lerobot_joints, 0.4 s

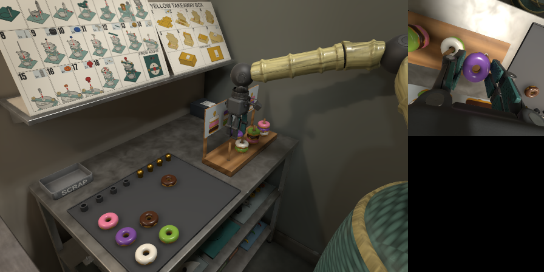R joints 130 33 50 97 -58 -73 25, 766 -159 152, -1 1 -100, -37 93 1, 49. Torso joints 455. Base. Camera 30 417 647, 75 -44 -49, -48 -87 4
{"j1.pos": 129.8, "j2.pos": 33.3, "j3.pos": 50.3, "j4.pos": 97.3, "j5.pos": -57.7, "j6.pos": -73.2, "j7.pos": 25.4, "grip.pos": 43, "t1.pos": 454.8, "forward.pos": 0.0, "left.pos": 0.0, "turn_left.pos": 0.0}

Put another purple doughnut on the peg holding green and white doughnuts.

{"j1.pos": 129.3, "j2.pos": 36.1, "j3.pos": 48.7, "j4.pos": 93.7, "j5.pos": -58.8, "j6.pos": -74.8, "j7.pos": 19.7, "grip.pos": 43, "t1.pos": 455.7, "forward.pos": 0.0, "left.pos": 0.0, "turn_left.pos": 0.0}
